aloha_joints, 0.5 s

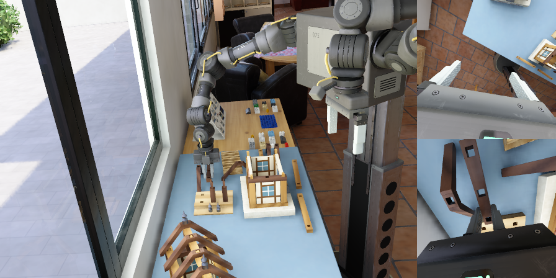R joints 66 44 -115 81 -46 -11 66, 454 -385 67, 0 0 -100, -88 48 0, 21. L joints 143 51 -133 115 -78 29 130, 442 400 540, 0 0 -100, -26 -97 0, 110. Torso joints 924. Base. Camera 1094 1052 978, -38 -82 -42, -89 45 -10
[2.496, 0.885, -2.317, 2.015, -1.368, 0.500, 2.277, 1.00, 1.147, 0.759, -2.014, 1.422, -0.798, -0.199, 1.153, 0.19, 0.924, 0.000, 0.000, 0.000]

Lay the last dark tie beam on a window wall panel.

[2.496, 0.885, -2.317, 2.014, -1.367, 0.500, 2.277, 1.00, 1.268, 0.820, -2.030, 1.717, -0.918, -0.293, 1.042, 0.00, 0.924, 0.000, 0.000, 0.000]
